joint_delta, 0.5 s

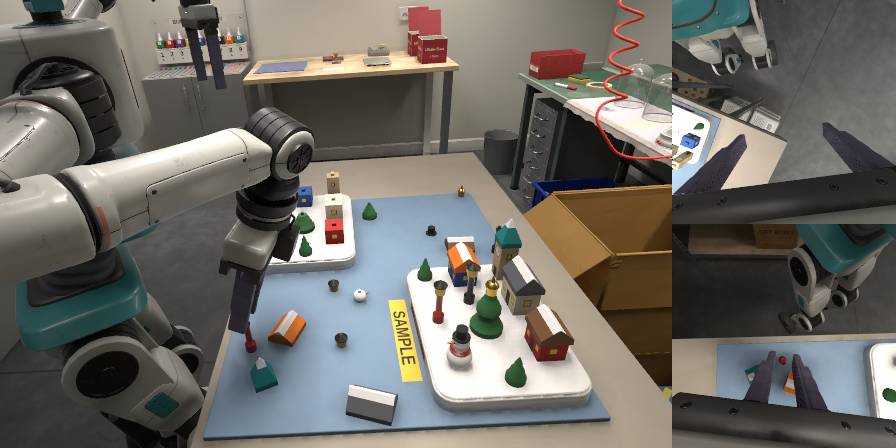R joints 92 117 -97 134 -78 96 -120, 158 -402 77, -24 22 -95, 68 73 0, 28. L joints 131 53 -105 113 -61 98 -121, 373 235 264, 0 0 -100, 0 100 0, 128. Torso joints 371. Base. Camera 42 -856 473, 45 74 -51, 83 -55 -6

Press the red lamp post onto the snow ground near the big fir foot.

R478481399482428405484500 L500501498502499498500500 T501 B500500500
